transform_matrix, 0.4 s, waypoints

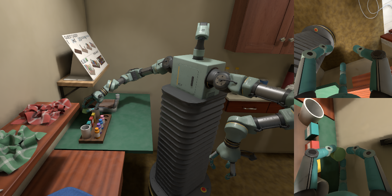R 634 -398 955, 87 12 -48, 35 -83 44, 34, tips 0 -29 146, 16 9 144, -24 14 146. L 245 416 905, 0 0 -100, 50 87 0, 60, tips 0 38 146, 33 -19 146, -33 -19 146. Base. Camera 857 648 1511, -52 -74 -43, -82 57 4
right matrix: 0.344 0.354 0.870 0.634 0.552 -0.826 0.117 -0.398 0.760 0.439 -0.480 0.955; gripper: 0.034; thumb: 0.000 -0.029 0.146; index: 0.016 0.009 0.144; middle: -0.024 0.014 0.146
left matrix: -0.867 0.498 -0.001 0.245 0.498 0.867 -0.001 0.416 0.000 -0.001 -1.000 0.905; gripper: 0.060; thumb: 0.000 0.038 0.146; index: 0.033 -0.019 0.146; middle: -0.033 -0.019 0.146
base: 0.000 0.000 0.000

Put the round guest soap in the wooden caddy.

right matrix: 0.462 0.420 0.782 0.557 0.564 -0.819 0.107 -0.387 0.685 0.392 -0.615 0.953; gripper: 0.019; thumb: 0.000 -0.023 0.145; index: 0.016 0.010 0.144; middle: -0.019 0.007 0.144
left matrix: -0.867 0.497 0.000 0.245 0.497 0.867 -0.002 0.416 -0.001 -0.002 -1.000 0.905
